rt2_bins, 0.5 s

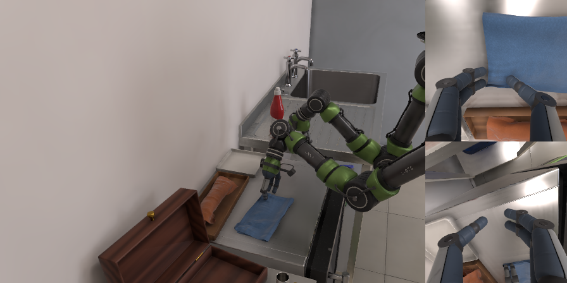R 512 -305 77, 3 3 -100, -93 37 -2, 28, tips 0 -24 146, 12 22 146, -12 22 146. L 585 -41 26, 8 -4 -100, 26 96 -2, 33, tips 0 26 146, 12 -25 146, -12 -24 147. Base. Camera 413 1146 856, 27 -85 -46, -96 -28 -5

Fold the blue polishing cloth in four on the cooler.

0 128 128 128 128 128 128 198 128 128 128 128 128 128 128 128 128 128 128 124 127 129 129 188 128 128 128 128 128 128 128 128 128 128 128 128
